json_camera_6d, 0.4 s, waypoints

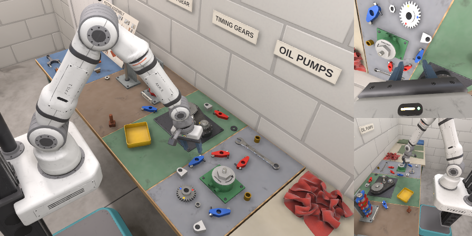R 62 118 1146, 25 68 69, -88 -14 45, 50. Base. Camera 1009, 1 -73 -68
{"arm": {"position": [0.062, 0.118, 1.146], "rotation": [-0.406, 0.723, -0.559, -0.879, -0.144, 0.454], "gripper": 0.050}, "base": [0.000, 0.000, 0.000]}

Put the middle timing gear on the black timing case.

{"arm": {"position": [0.042, 0.218, 1.115], "rotation": [-0.781, 0.459, -0.425, -0.622, -0.503, 0.600], "gripper": 0.050}, "base": [0.000, 0.000, 0.000]}
